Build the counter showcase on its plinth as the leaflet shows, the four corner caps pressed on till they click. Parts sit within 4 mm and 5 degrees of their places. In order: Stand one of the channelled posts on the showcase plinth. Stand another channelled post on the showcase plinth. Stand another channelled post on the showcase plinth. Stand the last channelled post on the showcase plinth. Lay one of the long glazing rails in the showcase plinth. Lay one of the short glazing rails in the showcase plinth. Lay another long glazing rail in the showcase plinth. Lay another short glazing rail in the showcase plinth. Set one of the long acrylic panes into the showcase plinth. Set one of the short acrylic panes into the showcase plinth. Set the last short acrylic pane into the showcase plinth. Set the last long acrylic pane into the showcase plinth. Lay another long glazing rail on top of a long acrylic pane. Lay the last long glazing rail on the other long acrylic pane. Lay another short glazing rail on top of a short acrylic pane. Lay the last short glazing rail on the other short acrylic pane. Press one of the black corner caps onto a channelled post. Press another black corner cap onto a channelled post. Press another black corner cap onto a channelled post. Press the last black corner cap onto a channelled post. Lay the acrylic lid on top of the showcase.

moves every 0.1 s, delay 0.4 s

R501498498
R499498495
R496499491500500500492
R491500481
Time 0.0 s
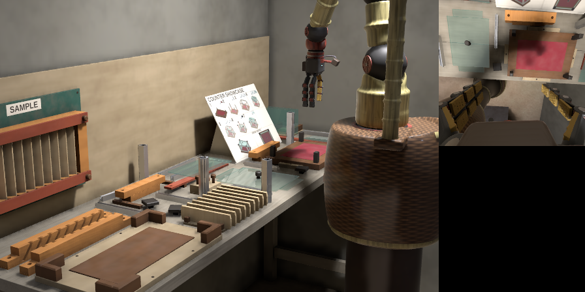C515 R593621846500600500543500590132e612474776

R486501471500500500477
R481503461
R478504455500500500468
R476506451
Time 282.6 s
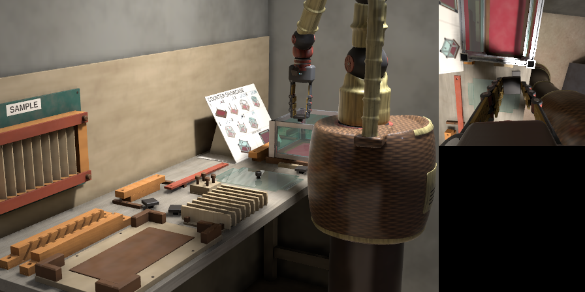C515 R583626843499600499591501459043e603478778

R537497544501504499500
R537499544501503500500
R537500544501503500500
R537501543501503499500
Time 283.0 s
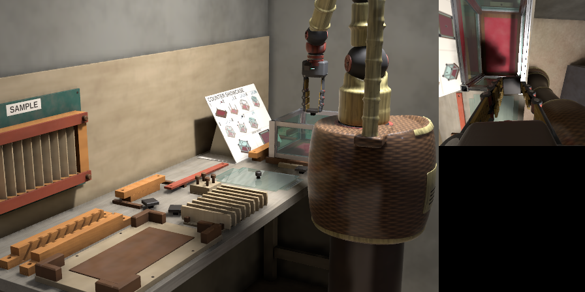C515 R600624864499600499589500454043e609482789

R537502543501503499500
R536504542
R535506541
R531507537
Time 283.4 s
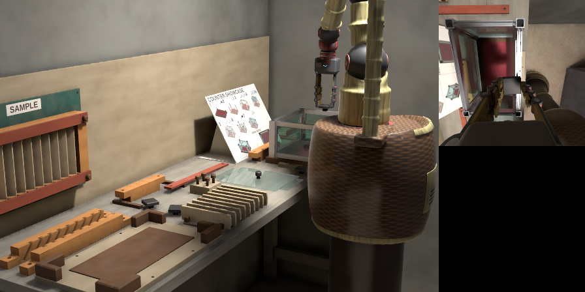C515 R615625882499600499586500449043e615488801

R526507531
R518506520
R511504511
R505501504
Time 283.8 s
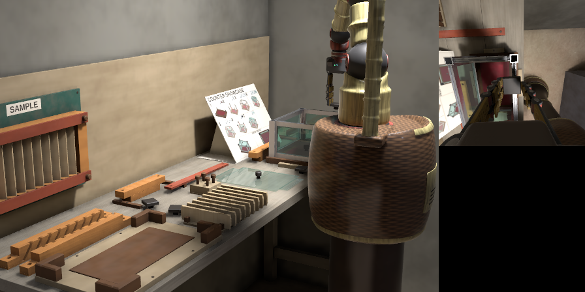C515 R629628899499600499586500448043e622498813

hold
hold
R500499498500501500500
hold
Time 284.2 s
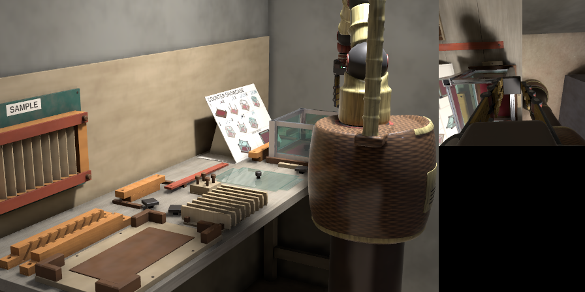C515 R634630905499600499586500448043e624503817

hold
hold
hold
hold
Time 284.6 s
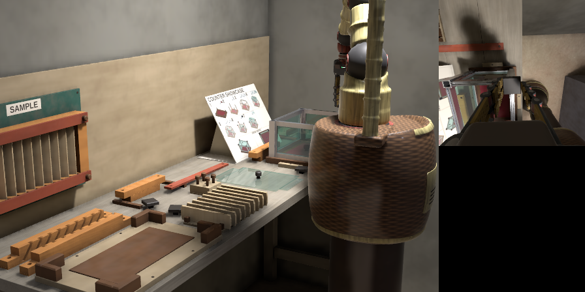C515 R634630905500600499585500448043e624503817

hold
hold
R500498497
hold
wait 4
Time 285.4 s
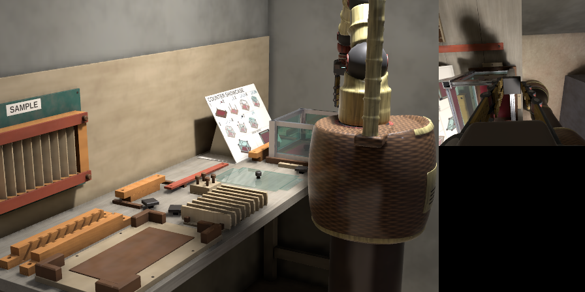C515 R634630905500600499585500448043e624503817

R500498498
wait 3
R500501499
R500505499
R500508499
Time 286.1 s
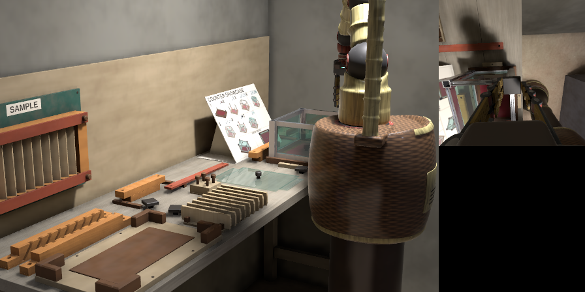C515 R634630905500600499585500448043e624503817

R501508499
R501507498
R501507498
R500504498
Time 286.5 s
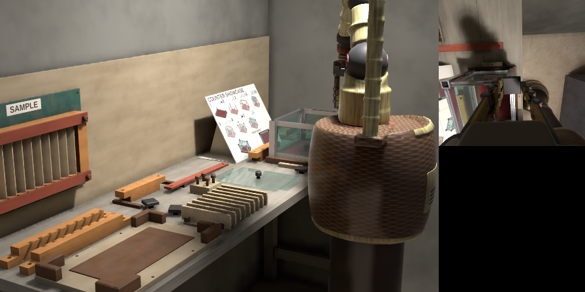C515 R634632905500600499585500448043e624504818

hold
hold
R500502498
R500504498
